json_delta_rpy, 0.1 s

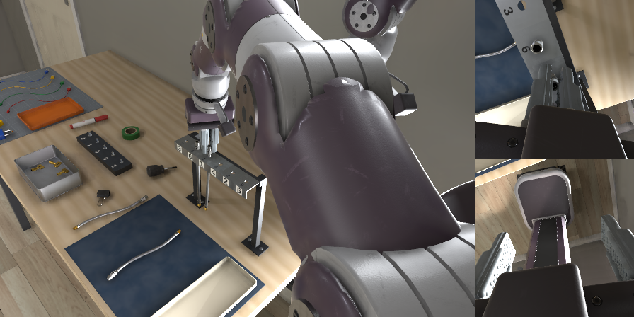R 328 -121 384, 0 0 -100, 0 -100 0, 94. L 607 -44 258, 17 -7 -98, -39 -92 0, 10. Camera 50 316 738, 62 -49 -61, -60 -80 4

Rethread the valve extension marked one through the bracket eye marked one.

{"right": {"position": {"x": -0.1, "y": 0.3, "z": 0.0}}, "left": {"position": {"x": -1.0, "y": 0.3, "z": -2.3}, "rotation": {"roll": -1.5, "pitch": -2.3, "yaw": 0.0}, "grip": 0.00}}
